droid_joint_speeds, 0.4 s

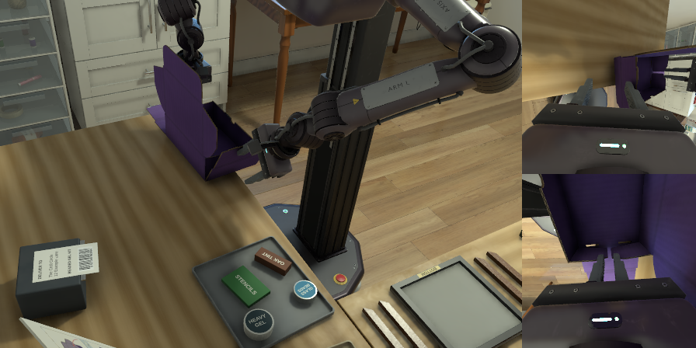R joints 74 38 -112 112 -64 -25 67, 338 -130 872, 3 0 -100, 100 8 3, 16. L joints -24 77 -21 121 -27 -2 101, 332 205 900, 29 -58 -76, -10 -81 58, 60. Torso joints 843. Base. Camera 788 1008 1623, -41 -66 -63, -88 48 7

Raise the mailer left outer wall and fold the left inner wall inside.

[0.00, 0.00, 0.00, 0.00, 0.00, 0.00, 0.00, 0.85, 0.54, -0.66, -0.31, 0.17, -0.49, -0.83, 0.05, 0.46, 0.000, 0.000, 0.000, 0.000]
